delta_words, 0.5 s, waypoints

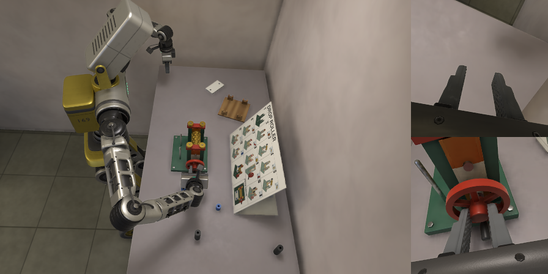R 18 1099 632, 1 50 86, 100 0 -1, 23. L -145 1014 1197, 0 100 0, -15 0 99, 36. Base. Camera 1166, 5 80 59, 100 -6 0

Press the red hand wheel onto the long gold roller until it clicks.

R up 1 away 6 tipaway 0 close 23 L right 0 tipaway 0 B500500500
